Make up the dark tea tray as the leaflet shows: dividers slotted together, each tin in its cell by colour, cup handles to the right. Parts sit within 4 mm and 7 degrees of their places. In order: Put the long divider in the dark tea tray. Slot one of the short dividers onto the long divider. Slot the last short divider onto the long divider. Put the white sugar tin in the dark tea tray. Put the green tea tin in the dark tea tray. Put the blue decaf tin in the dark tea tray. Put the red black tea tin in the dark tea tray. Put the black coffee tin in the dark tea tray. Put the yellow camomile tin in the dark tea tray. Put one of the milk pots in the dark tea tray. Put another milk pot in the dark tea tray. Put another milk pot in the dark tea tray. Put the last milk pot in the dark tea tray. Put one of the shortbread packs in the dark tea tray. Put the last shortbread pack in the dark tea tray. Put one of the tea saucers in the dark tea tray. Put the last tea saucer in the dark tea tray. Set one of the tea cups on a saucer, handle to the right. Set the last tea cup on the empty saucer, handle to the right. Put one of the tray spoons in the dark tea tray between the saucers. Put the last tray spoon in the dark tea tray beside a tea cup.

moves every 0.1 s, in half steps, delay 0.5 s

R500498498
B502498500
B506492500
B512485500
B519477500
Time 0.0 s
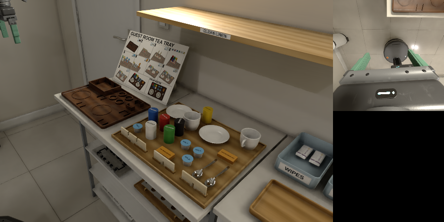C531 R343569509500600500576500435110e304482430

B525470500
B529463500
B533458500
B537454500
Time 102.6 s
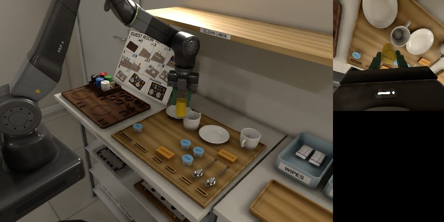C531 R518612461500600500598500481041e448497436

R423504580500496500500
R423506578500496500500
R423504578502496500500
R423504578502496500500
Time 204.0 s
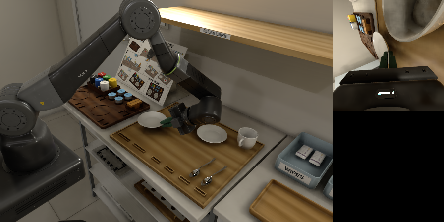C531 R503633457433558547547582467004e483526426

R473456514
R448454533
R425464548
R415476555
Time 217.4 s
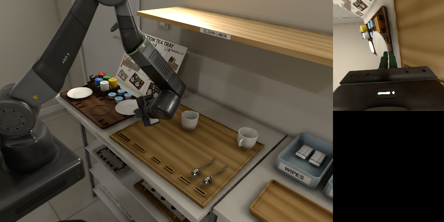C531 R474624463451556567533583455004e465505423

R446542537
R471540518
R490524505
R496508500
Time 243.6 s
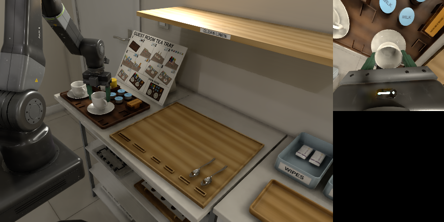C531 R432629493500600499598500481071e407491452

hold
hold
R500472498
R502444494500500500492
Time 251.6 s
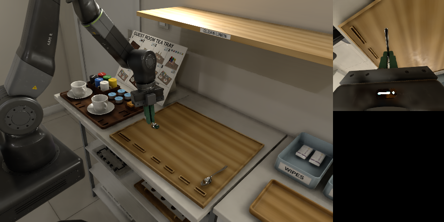C531 R490624446512598487588495547005e435490433

R443488549500462508500
R443490549500462508500
R443490547500462508500
R443488547500462508500
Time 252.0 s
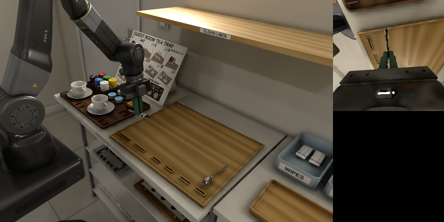C531 R477621457510599489572501570005e427488436

R443490549500464508500
R443492549500464506500
R443496549502462506500
R443498547502462506500
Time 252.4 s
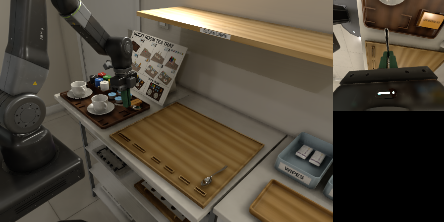C531 R465619468507599490548505587005e420487437

R445500547502462506500
R445500549502462506500
R443502547502462506500
R443502547502464506500
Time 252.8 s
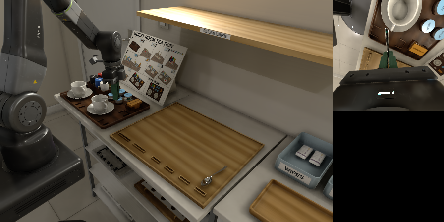C531 R452617479505599491522507597005e414486439

R443502547502464506500
R443504547502462506500
R445508549502462506500
R445516547502462506500
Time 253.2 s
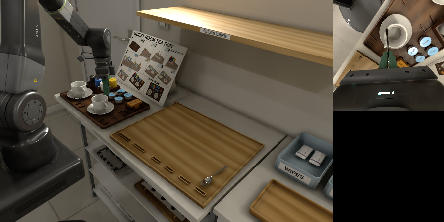C531 R440617489503600493492507599005e409487443

R447528545504462506500
R452540541504462506500
R462550530504464504500
R475554521504468504500
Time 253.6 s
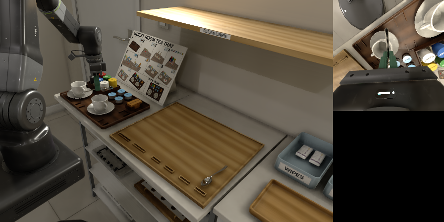C531 R428619500501600495464505593005e404489448

R487554509502480504500
R496548502
R500528498
hold
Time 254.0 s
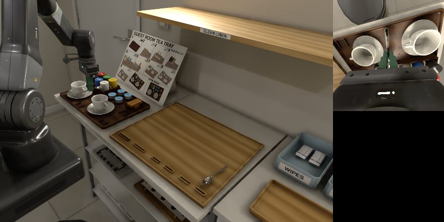C531 R417626510498600496439502579005e400493457

hold
hold
hold
hold
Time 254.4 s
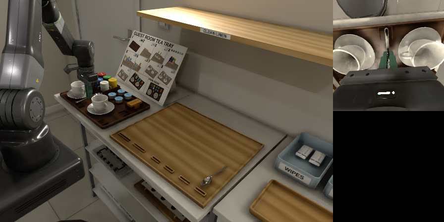C531 R414637512497600496429500571005e399500467

hold
R502498496
R504498496
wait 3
R500504496504498496500
R502510496506498494500
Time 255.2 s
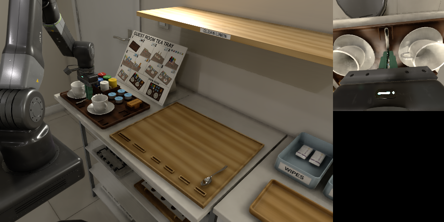C531 R414637512497600496430500571005e399500468

R500514496506498496500
R500516498502500498510
R500510498500500500509
hold
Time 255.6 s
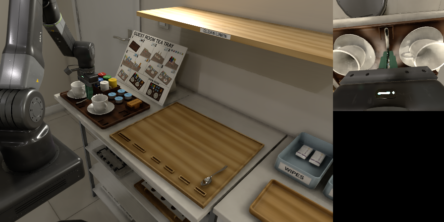C531 R415638512497600497430500571005e399500468

hold
hold
hold
hold
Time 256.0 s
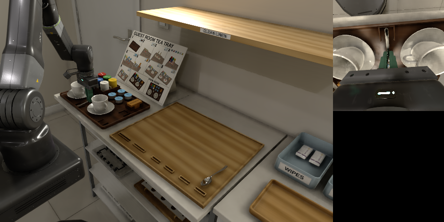C531 R415641512500600499429500570005e398501469

hold
R502470496500502498500
R504442494500506498500
R515424485500520500500
R528422474498532498500
R540436462498536498500
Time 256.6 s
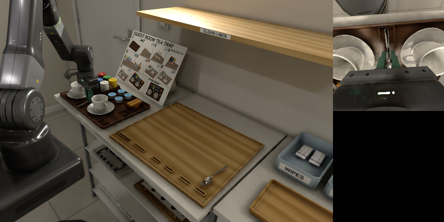C531 R415641512499600499429500570014e398502470

R551454453498538498500
R557476447498538496500
R559490447498538496500
R559500447498538496500
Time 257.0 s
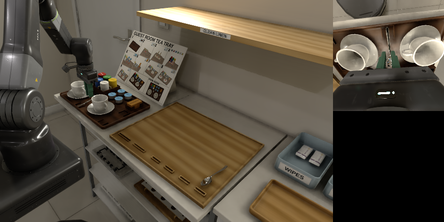C531 R416631511500600499434501575014e399496461

R559504447498538496500
R557506447498538496500
R557504447498538494500
R557506447498538494500
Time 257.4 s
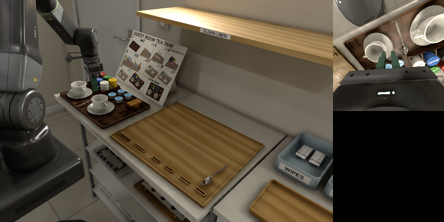C531 R427620501502600498458503591014e403489449

R559506447498538496503
R559508447498538496500
R557508447500538494500
R557506447500538494500
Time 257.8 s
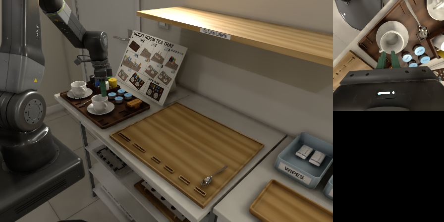C531 R439621490503600496486504599014e408488445

R557506447500536494500
R557508447500536494500
R557508447498538492500
R557506447498538492500
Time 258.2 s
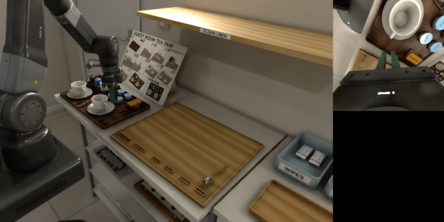C531 R452623479505600494515505599014e415488443

R557506447500538494500
R559508447500538494500
R559508449500538492500
R557506449500536492500
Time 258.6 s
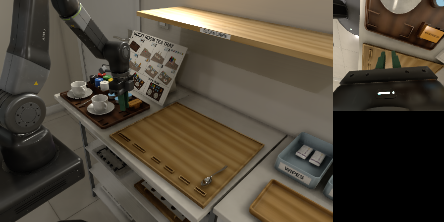C531 R465624467507600493542504591017e422488441

R555506447500536492500
R557508447502538492500
R557508449502538492500
R557506449500538492500
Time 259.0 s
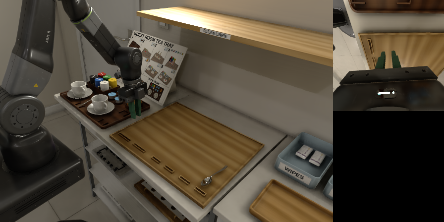C531 R478626456509599490567501574017e430490438

R557506447500538492500
R557506447502536492500
R555506447502536492500
R555506449503538490500
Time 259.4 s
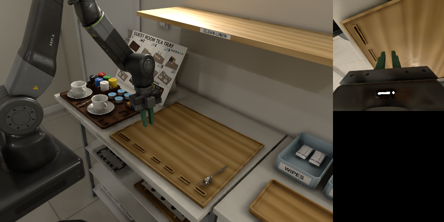C531 R489628446511599489583497556017e438492435

R557508449503538490500
R557506449502536492500
R557506449502536492500
R555506449503536490500
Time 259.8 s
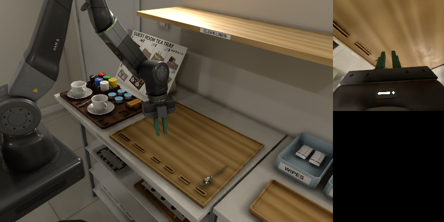C531 R504630433512598487596491526017e447495431

R555506447503538490500
R555506447503538490500
R555506449503536490500
R555506449505536490500
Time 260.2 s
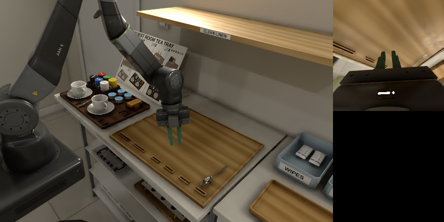C531 R515631423514598486599486501017e455499426

R555506449505536490500
R549506455503536490500
R540506464503536490500
R525504475503528490500
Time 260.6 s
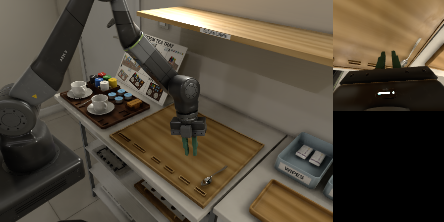C531 R529633410516597484593479470017e463503421

R513504487502520492500
R502502494502512496500
hold
R498498500
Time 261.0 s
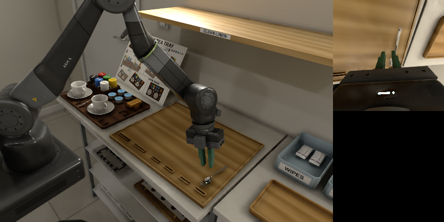C531 R541635400518597482580475445017e471509416

hold
hold
hold
R496498502
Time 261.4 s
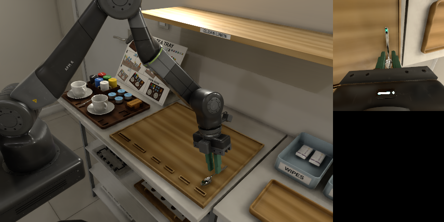C531 R546636396520596481568472432017e473511414

R494498502
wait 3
R502512498
R504526494500500500483
R502520494
